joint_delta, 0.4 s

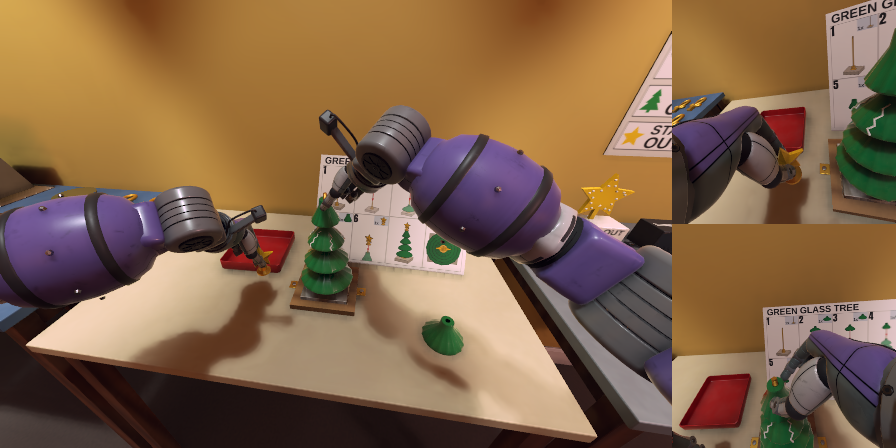R joints 114 16 -64 88 -136 74 -86, 657 86 251, 16 59 -79, 96 -26 0, 14, tips 15 26 124, 16 68 125, 6 43 73, -10 40 65. L joints 111 61 -78 113 45 -71 91, 600 230 131, 19 -25 -95, -88 -47 -5, 0, tips 16 -37 124, 16 -58 126, 6 -45 63, -10 -43 56. Torso joints 289. Base. Head 8 32. Camera 211 13 474, 84 12 -52, 14 -99 0

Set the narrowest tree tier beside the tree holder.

R500489497489493496503494t500505500i500496500m500500500r500500501 L428541449478430632505500t501489496i502512496m500500501r500501501 B500500500 E500500
